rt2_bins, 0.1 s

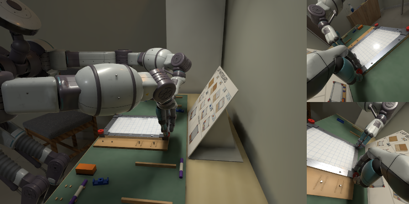R 853 -120 845, 1 1 -100, 22 97 1, 22, tips 18 36 153, 33 78 154, 9 79 154. L 853 82 844, -1 -2 -100, 21 98 -2, 21, tips 21 -37 153, 34 -79 155, 9 -79 154. Base. Camera 933 -870 1242, -16 93 -34, 99 16 -4

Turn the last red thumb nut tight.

0 123 125 128 128 128 128 210 128 128 128 128 128 128 128 128 128 128 128 128 128 128 128 209 128 128 128 128 128 128 128 128 128 128 128 128
